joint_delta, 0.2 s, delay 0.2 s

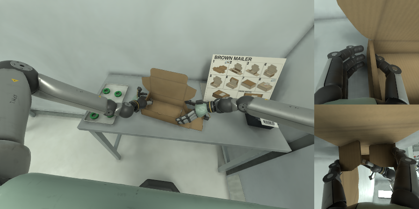R joints 77 53 -106 97 -17 24 -32, 554 -88 47, 14 83 -53, -99 16 1, 126, tips 0 -73 146, 23 67 149, 0 80 143, -23 79 144. L joints 91 40 -139 109 17 -45 -167, 638 132 34, 82 -28 -51, -32 -95 0, 14, tips 0 20 147, 23 -16 142, 0 -12 143, -23 -11 143. Torso joints 699. Base. Camera 128 7 619, 62 7 -78, 12 -99 0

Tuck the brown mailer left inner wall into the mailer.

R498504499502503497495494t500516505i500496501m500495502r500478507 L511509495501500526495497t500497499i500500500m500500500r500500500 B500500500
